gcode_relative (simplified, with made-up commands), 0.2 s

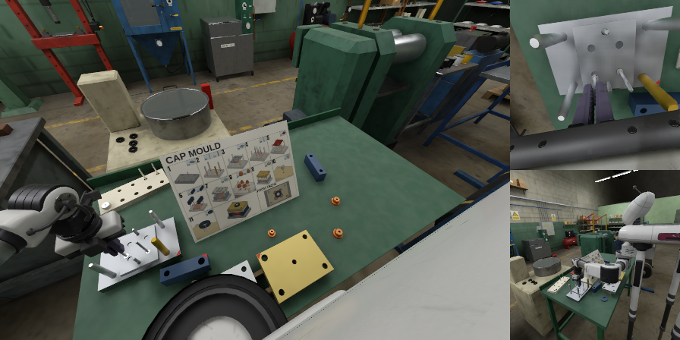R 561 220 109, 0 0 -100, 12 -99 0, 5. Base. Head -26 47. Camera 242 -35 607, 62 -30 -73, -43 -90 0

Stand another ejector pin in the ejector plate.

G91 G1 X-0.1 Y0.2 Z-8.6 A0.0 B0.0 C0.0 S0.0
